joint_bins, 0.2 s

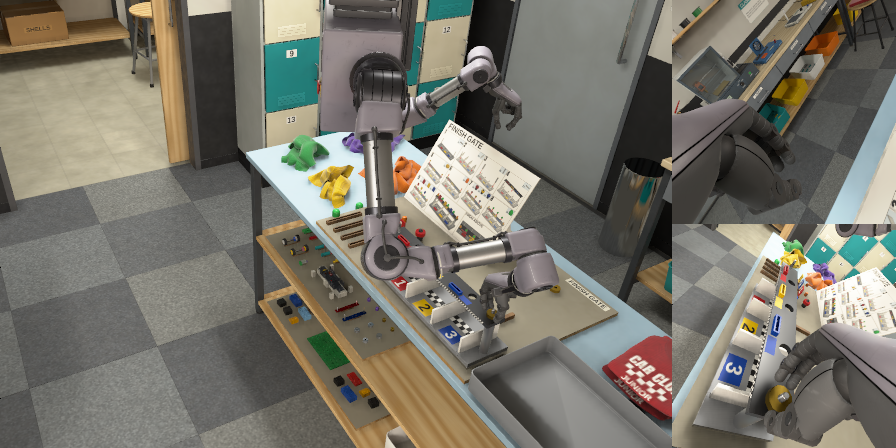R joints -2 38 104 75 -101 -89, 340 -356 165, 0 0 -100, -26 97 0, 32, tips 15 23 124, 23 71 125, 5 71 125, -11 40 66, -27 38 59. L joints 9 18 125 16 -96 10, 479 329 325, 0 0 -100, -100 0 0, 17, tips 15 -31 124, 22 -62 126, 5 -63 125, -11 -40 66, -27 -38 59. Torso joints 783. Base. Camera -69 -1525 1203, 2 82 -57, 100 1 4

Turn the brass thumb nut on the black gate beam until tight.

127 129 128 129 130 129 70 128 130 128 128 125 128 128 125 128 128 128 128 128 128 128 128 128 128 128 128 128 46 128 128 128 128 128 128 128 128 128 128 128 128 128 128 128 128 128 128 128
